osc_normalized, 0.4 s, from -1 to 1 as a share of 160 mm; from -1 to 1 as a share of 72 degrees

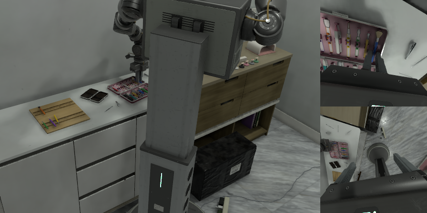R 457 14 1272, 0 0 -100, 0 -100 0, 110. L 518 459 793, 0 0 -100, 94 -35 0, 12. Base. Camera -1187 -377 1828, 78 31 -54, 41 -91 6

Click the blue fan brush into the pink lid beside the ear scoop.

[0.000, 0.000, 0.000, 0.000, 0.000, 0.000, -1.00, 0.023, 0.071, 0.027, 0.000, 0.000, 0.000, 0.78, 0.000, 0.000, 0.000]
